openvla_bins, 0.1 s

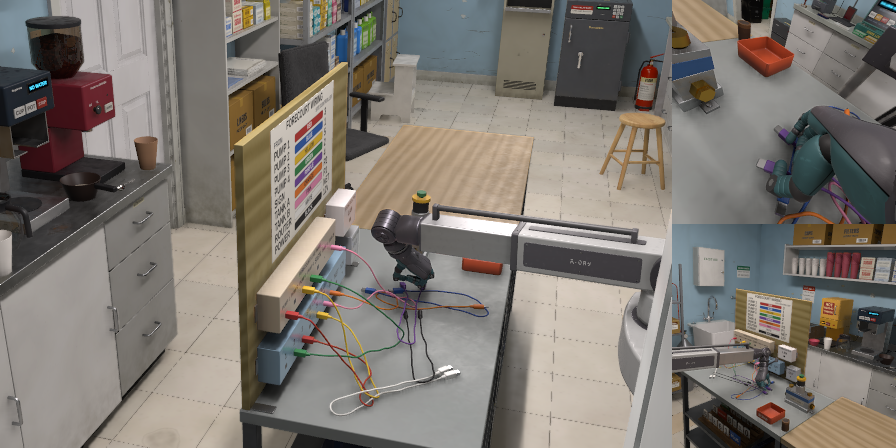R 201 160 2181, -19 74 65, 98 15 12, 12, tips 17 27 104, 17 72 107, 6 36 86, -9 32 78, -18 32 71. Base. Camera 1028, 2 -92 -40

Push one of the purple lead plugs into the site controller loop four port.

131 128 126 139 133 120 29 128 128 128 128 128 128 128 128 128 128 128 128 128 128 128 128 128 128
